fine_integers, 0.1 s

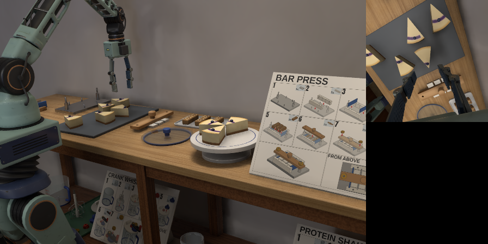R 587 112 148, -1 -1 -100, 99 -16 -1, 64. Base. Camera -711 -1234 538, 75 60 -29, 61 -79 -8
58687,11219,14808,23896,20362,-218,6392,0,0,0

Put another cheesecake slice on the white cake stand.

59035,13415,10975,23279,21075,-40,6393,1,-13,0
